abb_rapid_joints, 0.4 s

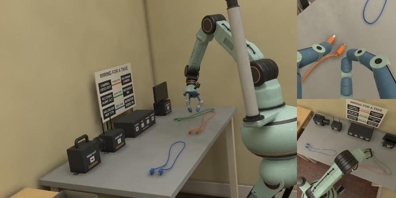R joints 9 35 103 31 66 -68, 395 48 136, -33 51 -79, 79 61 6, 18, tips 0 -34 147, 7 4 147, -7 4 147. Torso joints 280. Base. Camera -801 1381 587, 75 -64 -20, -66 -74 -12
MoveAbsJ [9.0,34.7,102.9,30.7,65.7,-68.5], vmax, fine, tool0;
g_MoveTo 18.2;
Set_thumb [0.0,-34.0,146.6];
Set_index [7.5,4.3,146.9];
Set_middle [-7.5,4.3,146.9];
Set_torso [280.2];
Set_base [0.0,0.0,0.0];

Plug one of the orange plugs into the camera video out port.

MoveAbsJ [11.0,44.6,99.8,40.2,65.7,-66.1], vmax, fine, tool0;
g_MoveTo 17.3;
Set_thumb [0.0,-33.9,146.3];
Set_index [7.1,4.1,146.6];
Set_middle [-7.1,4.1,146.6];
